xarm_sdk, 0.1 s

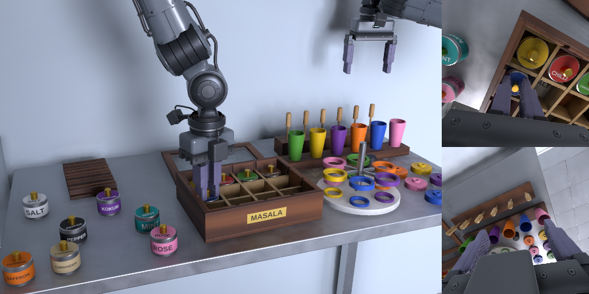R 377 -5 217, 0 0 -100, 0 -100 0, 94. L 33 426 58, 0 0 -100, 52 -85 0, 19. Base. Camera -786 469 479, 92 -8 -37, -8 -100 0
right.set_servo_cartesian([377.0, -5.0, 217.0, -180.0, 0.0, 0.0])
right.set_gripper_position(850)
left.set_servo_cartesian([32.7, 426.3, 58.1, -179.7, 0.1, 31.5])
left.set_gripper_position(168)
base.move(0.0, 0.0, 0.0)

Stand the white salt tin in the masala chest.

left.set_servo_cartesian([32.7, 426.8, 65.0, -179.7, 0.1, 31.5])
base.move(-0.2, -0.1, 0.0)
